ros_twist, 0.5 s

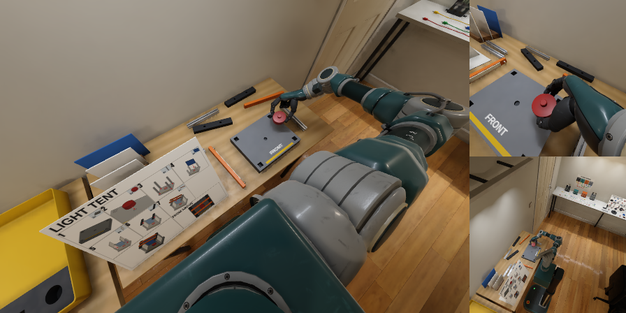R 377 -488 104, -16 45 -88, 95 32 -1, 52, tips 15 12 124, 24 79 125, 6 79 125, -10 43 56, -22 42 51. Base. Head -35 63. Camera 103 -43 662, 36 -26 -90, -58 -81 0

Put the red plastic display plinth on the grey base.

twist: {linear: {x: -0.006, y: 0.031, z: 0.001}, angular: {x: -0.63, y: -0.27, z: 0.15}}
gripper: {position: 0.037}
thumb: {thumb_x: 0.002, thumb_y: 0.000, thumb_z: 0.002}
index: {index_x: 0.000, index_y: 0.000, index_z: 0.000}
middle: {middle_x: 0.000, middle_y: 0.000, middle_z: 0.000}
ring: {ring_x: 0.000, ring_y: 0.000, ring_z: 0.000}
little: {little_x: 0.000, little_y: 0.000, little_z: 0.000}
cmd_vel: {linear: {x: 0.000, y: 0.000}, angular: {z: 0.000}}
head: {pan: 0.00, tilt: 0.00}
